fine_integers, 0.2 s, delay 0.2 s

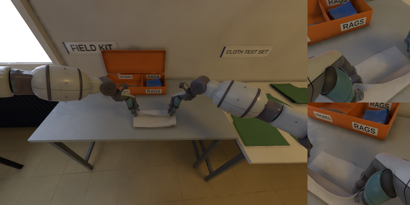R 658 -113 893, -47 37 -80, 88 22 -42, 0, tips 18 51 153, 31 64 155, 5 65 156. L 651 117 891, -47 -37 -80, -88 20 43, 0, tips 21 -51 152, 30 -69 155, 6 -66 155. Base. Head 0 45. Camera 196 0 1448, 71 0 -71, 0 -100 0
65828,-11266,89294,-16457,-18861,452,0,1808,5106,15327,3082,6353,15525,493,6547,15588,65108,11653,89077,16596,-18649,-508,0,2064,-5092,15242,2991,-6901,15496,557,-6648,15458,0,0,0,12,7864

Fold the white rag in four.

67959,-11183,87837,-15884,-17489,1987,0,2249,6357,14962,2977,5385,15187,587,5811,15235,67224,11701,87573,15941,-17220,-2016,0,2256,-5926,15018,2963,-6027,15222,597,-6354,15315,0,21,0,15,7858
